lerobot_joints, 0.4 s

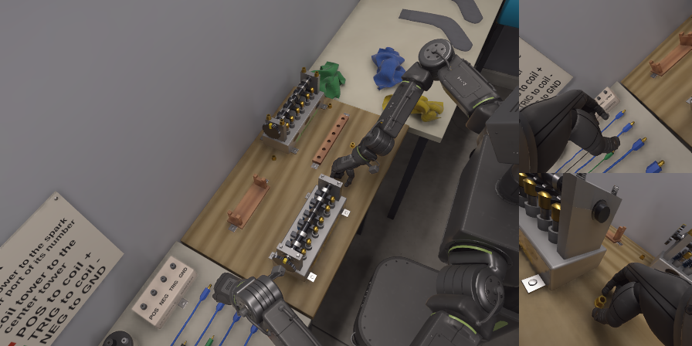R joints 94 52 -124 127 30 -42 95, 436 -103 15, -7 25 -96, 96 28 0, 16, tips 12 20 104, 13 59 106, 6 37 62, -8 34 55, -18 33 50. L joints 127 79 -120 103 86 -59 20, 523 400 210, 1 0 -100, -100 10 -1, 20, tips 13 -17 104, 13 -62 105, 6 -36 62, -9 -34 56, -18 -33 50. Torso joints 699. Base. Camera 275 560 1108, 33 -45 -83, -88 -46 -10
{"right_j1.pos": 93.8, "right_j2.pos": 51.7, "right_j3.pos": -123.8, "right_j4.pos": 127.4, "right_j5.pos": 30.0, "right_j6.pos": -41.6, "right_j7.pos": 94.7, "right_grip.pos": 19, "right_thumb_x.pos": 12.4, "right_thumb_y.pos": 19.7, "right_thumb_z.pos": 104.0, "right_index_x.pos": 12.6, "right_index_y.pos": 58.8, "right_index_z.pos": 105.5, "right_middle_x.pos": 5.7, "right_middle_y.pos": 36.8, "right_middle_z.pos": 62.4, "right_ring_x.pos": -8.2, "right_ring_y.pos": 34.0, "right_ring_z.pos": 55.4, "right_little_x.pos": -18.1, "right_little_y.pos": 33.0, "right_little_z.pos": 50.2, "left_j1.pos": 127.4, "left_j2.pos": 78.8, "left_j3.pos": -120.3, "left_j4.pos": 103.0, "left_j5.pos": 86.1, "left_j6.pos": -59.2, "left_j7.pos": 20.0, "left_grip.pos": 25, "left_thumb_x.pos": 12.7, "left_thumb_y.pos": -16.9, "left_thumb_z.pos": 104.1, "left_index_x.pos": 12.6, "left_index_y.pos": -62.1, "left_index_z.pos": 105.4, "left_middle_x.pos": 5.7, "left_middle_y.pos": -36.4, "left_middle_z.pos": 61.8, "left_ring_x.pos": -8.7, "left_ring_y.pos": -34.0, "left_ring_z.pos": 55.5, "left_little_x.pos": -17.7, "left_little_y.pos": -32.9, "left_little_z.pos": 49.9, "t1.pos": 699.1, "forward.pos": 0.0, "left.pos": 0.0, "turn_left.pos": 0.0}

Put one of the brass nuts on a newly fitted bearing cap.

{"right_j1.pos": 93.8, "right_j2.pos": 51.7, "right_j3.pos": -123.8, "right_j4.pos": 127.4, "right_j5.pos": 30.0, "right_j6.pos": -41.6, "right_j7.pos": 94.7, "right_grip.pos": 10, "right_thumb_x.pos": 12.4, "right_thumb_y.pos": 23.7, "right_thumb_z.pos": 105.0, "right_index_x.pos": 12.6, "right_index_y.pos": 52.8, "right_index_z.pos": 105.5, "right_middle_x.pos": 5.7, "right_middle_y.pos": 36.8, "right_middle_z.pos": 62.4, "right_ring_x.pos": -9.1, "right_ring_y.pos": 34.0, "right_ring_z.pos": 55.5, "right_little_x.pos": -18.0, "right_little_y.pos": 33.0, "right_little_z.pos": 50.2, "left_j1.pos": 127.4, "left_j2.pos": 78.8, "left_j3.pos": -120.3, "left_j4.pos": 103.0, "left_j5.pos": 86.1, "left_j6.pos": -59.2, "left_j7.pos": 20.0, "left_grip.pos": 25, "left_thumb_x.pos": 12.8, "left_thumb_y.pos": -16.2, "left_thumb_z.pos": 104.1, "left_index_x.pos": 12.6, "left_index_y.pos": -62.2, "left_index_z.pos": 105.4, "left_middle_x.pos": 5.6, "left_middle_y.pos": -37.1, "left_middle_z.pos": 61.4, "left_ring_x.pos": -8.8, "left_ring_y.pos": -34.0, "left_ring_z.pos": 55.4, "left_little_x.pos": -17.5, "left_little_y.pos": -32.5, "left_little_z.pos": 50.1, "t1.pos": 699.1, "forward.pos": 0.0, "left.pos": 0.0, "turn_left.pos": 0.0}
